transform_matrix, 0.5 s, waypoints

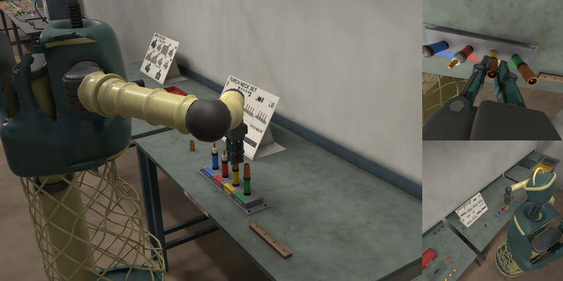R 563 -180 156, 1 0 -100, 22 -98 0, 21. Base. Camera 253 -1682 957, 13 89 -43, 98 -17 -5
matrix: 0.976 0.220 0.005 0.563 0.220 -0.976 -0.003 -0.180 0.004 0.005 -1.000 0.156; gripper: 0.021
base: 0.000 0.000 0.000

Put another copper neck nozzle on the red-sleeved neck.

matrix: 0.976 0.220 -0.002 0.564 0.220 -0.976 0.001 -0.180 -0.002 -0.002 -1.000 0.156; gripper: 0.037
